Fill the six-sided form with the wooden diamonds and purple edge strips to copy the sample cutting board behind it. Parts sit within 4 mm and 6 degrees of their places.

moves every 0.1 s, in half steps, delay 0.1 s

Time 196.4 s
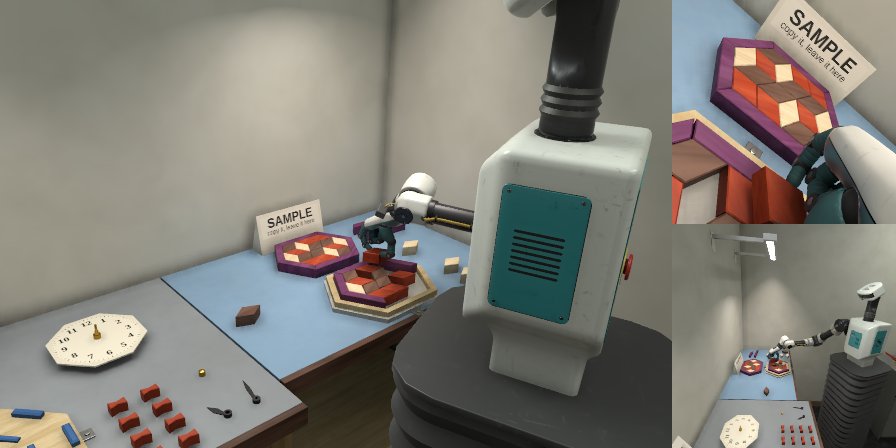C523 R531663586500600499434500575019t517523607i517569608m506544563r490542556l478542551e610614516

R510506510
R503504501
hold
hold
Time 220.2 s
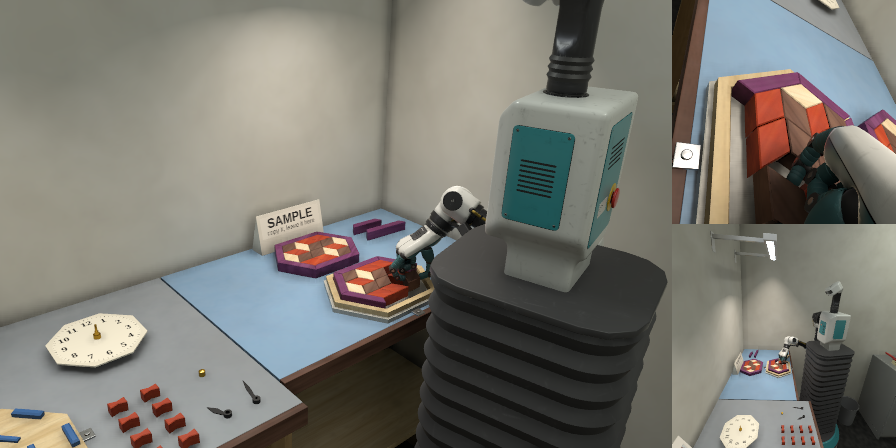C523 R549671565500600500402500481019t516523606i517570608m507545563r489543556l478542551e630641522

R497506499
R497506499
Rt500502499i501496499
R499500498t500500501i500499500
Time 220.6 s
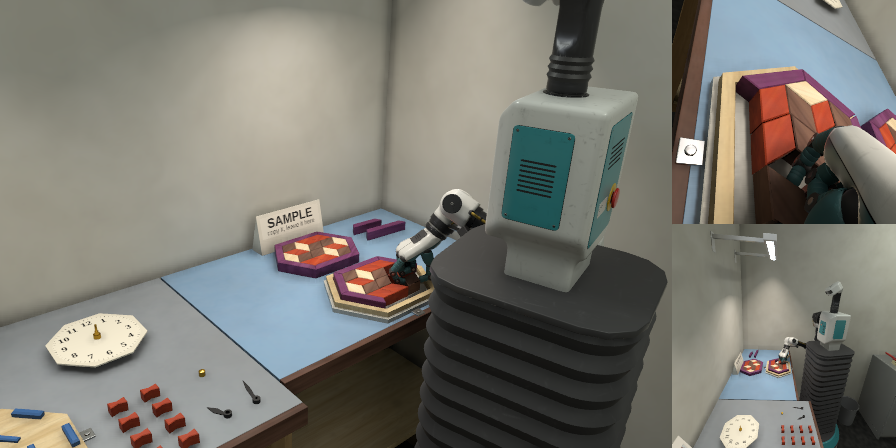C523 R549673566500600500402500481019t516523606i517570608m507545563r489543556l478542551e630641522

R499500498t500498500i500502500
Rt499495501i499504500
Rt498494500i499507499m500499503r500499502l500499501
Rt499495500m500499506r501497503l501497503
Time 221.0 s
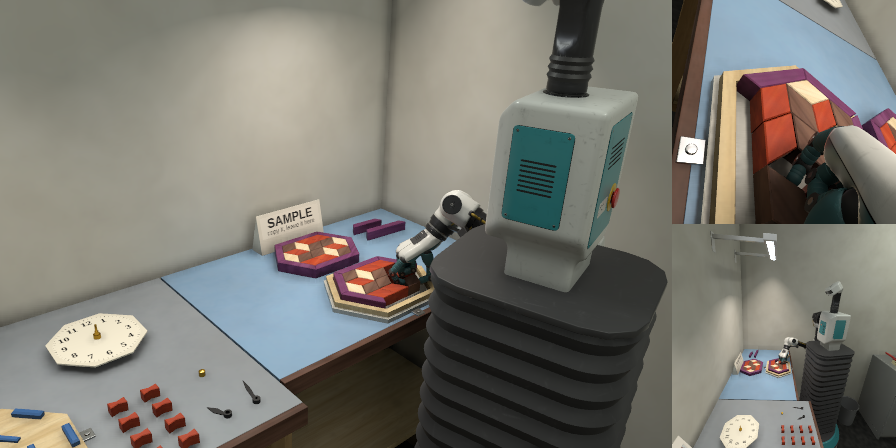C523 R549673566500600500402500481025t515519607i516574608m507544563r489543556l478542551e631641522

Rt501498499i500503499m500500507r500498506l500499504
R497496499m500500506r500499504l501498504
R497482499i500499500m500500506r500500503l501499506
R499470498500502500500i500501500r500500502
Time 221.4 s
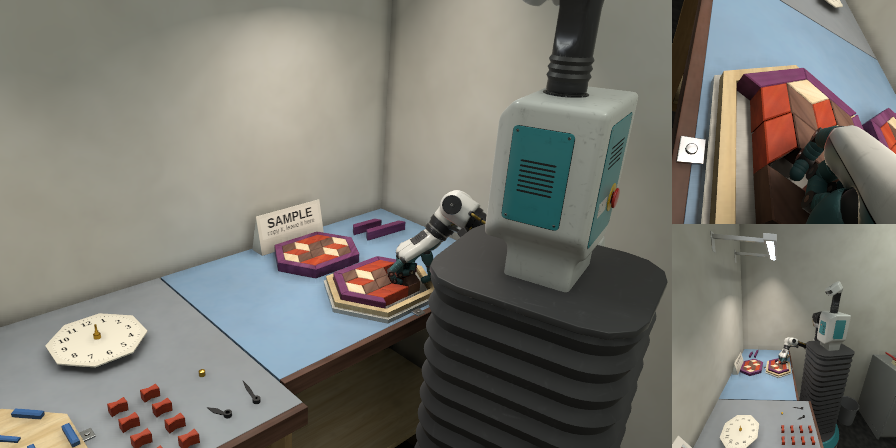C523 R549673566500600500402500481028t516517607i516577607m507544571r490540561l478540555e630641523

R506466503500510500500t500499500r500500502
R517470509500522500500i500501500r500500502
R530476515500538500500r500500502
R542480520500550500500r500500502
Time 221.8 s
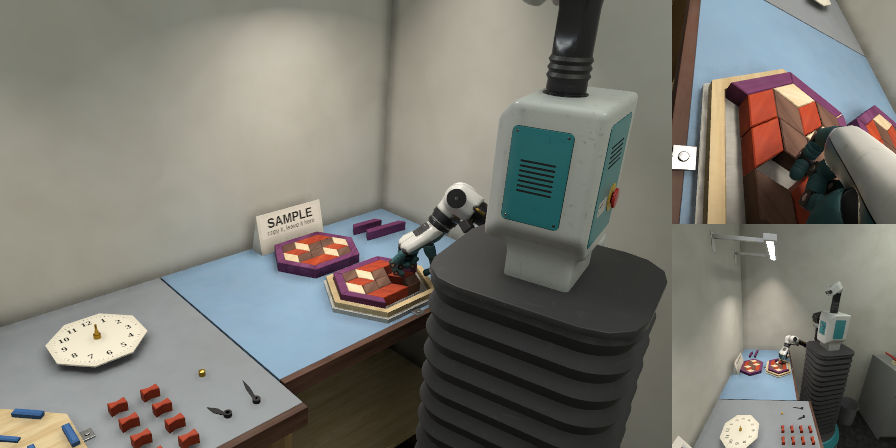C523 R553667567500600500400500496029t516517607i516578607m507544574r490540564l479539559e636640523

R548486523499556498500r500500502
R548490523500560500500
R546494524502560499500
R548496523502560499500
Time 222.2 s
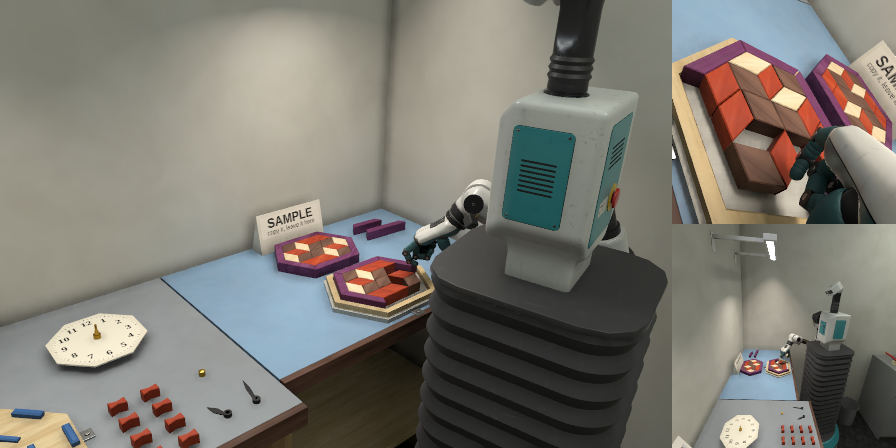C523 R563665572499600500407500536029t516516607i516578607m507544574r490540566l479539559e647636519

R549496525501560497500
R549498525501560497500
R547500526502560499500
R547502526500560500500
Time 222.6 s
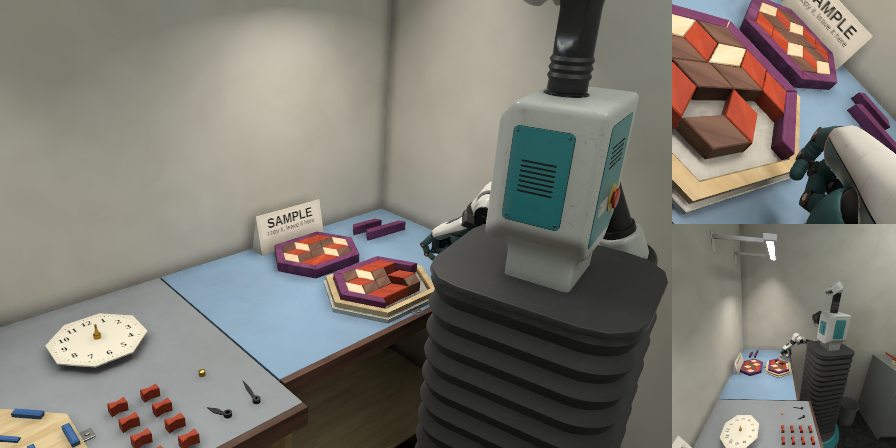C523 R572664577500600500426500567029t516516607i516578607m507544574r490540566l479539559e653633513

R549504525499560498500
R548506523501560497500
R545510522501556497500
R543512522501552497500
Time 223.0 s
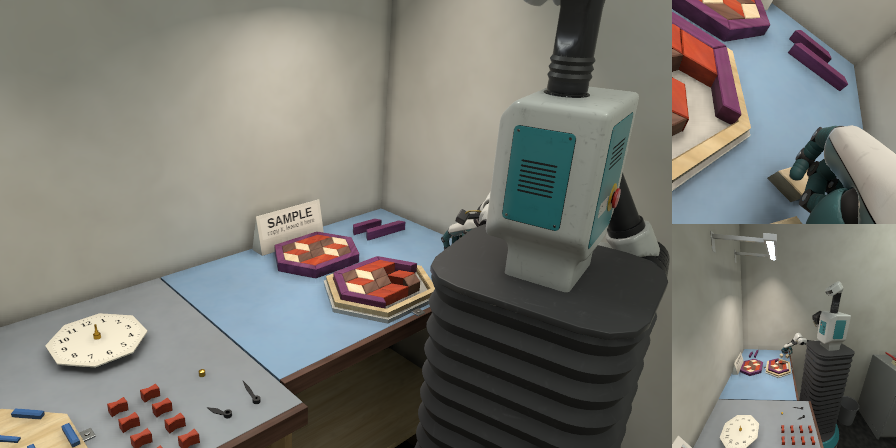C523 R583665582499600500460500592029t516516607i516578607m507544574r490540566l479539559e655631511

R531514517501540497500
R520516511501530497500
R507510505500516500500
hold
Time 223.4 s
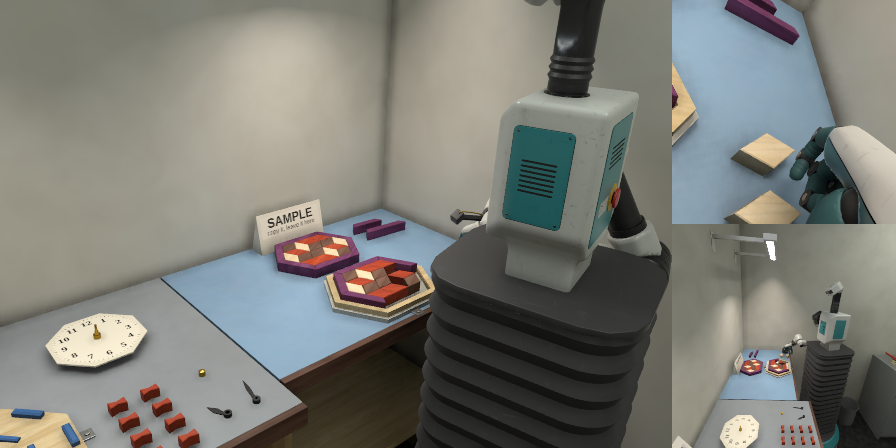C523 R589668585500600500485500599029t516516607i516578607m507544574r490540566l479539559e655631512

hold
R497498499
hold
R497506499
R496518498501498497500
